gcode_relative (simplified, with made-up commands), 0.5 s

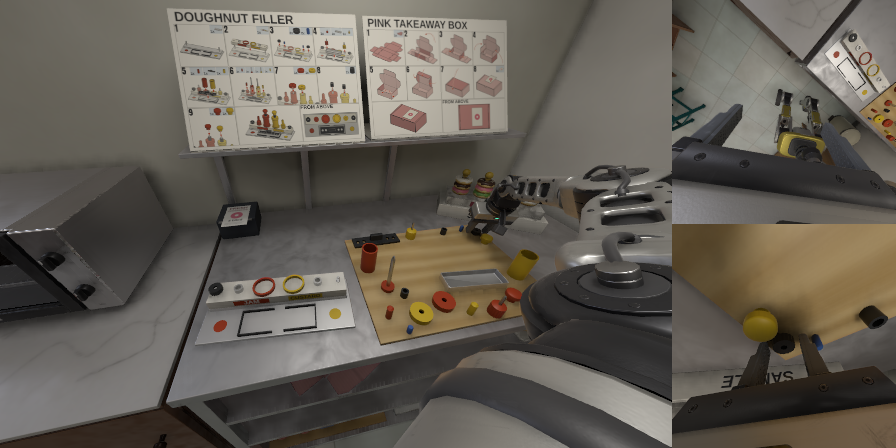R 294 -789 29, 27 -26 -93, 71 70 0, 41. L 330 200 468, 0 0 -100, 0 -100 0, 110. Base. Head -38 36. Camera 109 -53 485, 64 -49 -59, -61 -79 0

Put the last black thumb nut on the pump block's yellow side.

T1 G91 G1 X-0.3 Y0.4 Z-2.2 A0.0 B0.0 C0.0 S1.4
